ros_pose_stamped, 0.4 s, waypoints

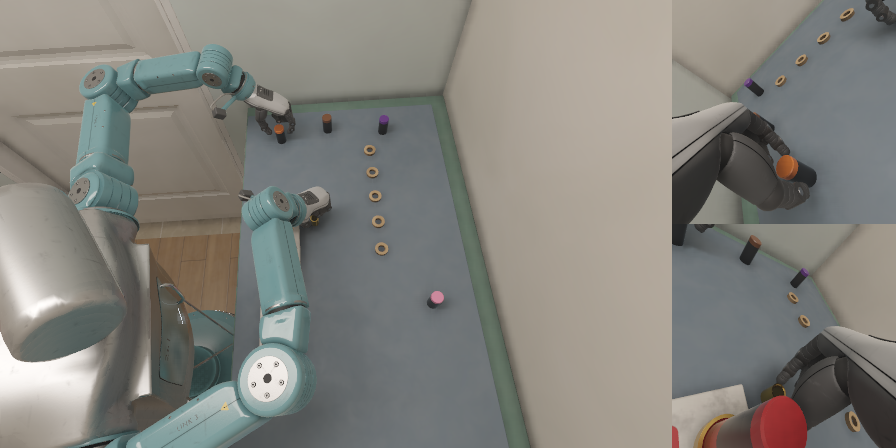R 521 177 34, 0 0 -100, 87 50 0, 14, tips 16 26 124, 16 67 125, 6 44 73. L 486 440 53, 0 0 -100, -98 18 0, 23, tips 15 -20 124, 16 -73 126, 6 -44 74. Base. Camera 501 -217 799, 8 43 -90, 97 -24 -3
right_pose: {position: {x: 0.5214, y: 0.1770, z: 0.0341}, orientation: {x: -0.502, y: -0.865, z: -0.001, w: 0.002}}
right_gripper: {position: 0.0140}
right_thumb: {thumb_x: 0.0156, thumb_y: 0.0262, thumb_z: 0.1236}
right_index: {index_x: 0.0158, index_y: 0.0667, index_z: 0.1249}
right_middle: {middle_x: 0.0062, middle_y: 0.0438, middle_z: 0.0732}
left_pose: {position: {x: 0.4860, y: 0.4400, z: 0.0531}, orientation: {x: -0.639, y: 0.769, z: 0.000, w: 0.002}}
left_gripper: {position: 0.0235}
left_thumb: {thumb_x: 0.0151, thumb_y: -0.0201, thumb_z: 0.1245}
left_index: {index_x: 0.0156, index_y: -0.0733, index_z: 0.1256}
left_middle: {middle_x: 0.0058, middle_y: -0.0438, middle_z: 0.0741}
base: {forward: 0.0000, left: 0.0000, turn_left: 0.000}

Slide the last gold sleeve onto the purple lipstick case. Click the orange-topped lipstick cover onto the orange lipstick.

right_pose: {position: {x: 0.5214, y: 0.1770, z: 0.0324}, orientation: {x: -0.502, y: -0.865, z: -0.001, w: 0.002}}
right_gripper: {position: 0.0166}
right_thumb: {thumb_x: 0.0147, thumb_y: 0.0248, thumb_z: 0.1244}
right_index: {index_x: 0.0150, index_y: 0.0690, index_z: 0.1255}
right_middle: {middle_x: 0.0066, middle_y: 0.0439, middle_z: 0.0731}
left_pose: {position: {x: 0.4861, y: 0.4402, z: 0.0450}, orientation: {x: -0.640, y: 0.768, z: 0.000, w: 0.002}}
left_gripper: {position: 0.0199}
left_thumb: {thumb_x: 0.0151, thumb_y: -0.0215, thumb_z: 0.1239}
left_index: {index_x: 0.0146, index_y: -0.0711, index_z: 0.1252}
left_middle: {middle_x: 0.0060, middle_y: -0.0437, middle_z: 0.0742}
base: {forward: 0.0002, left: 0.0004, turn_left: 0.000}
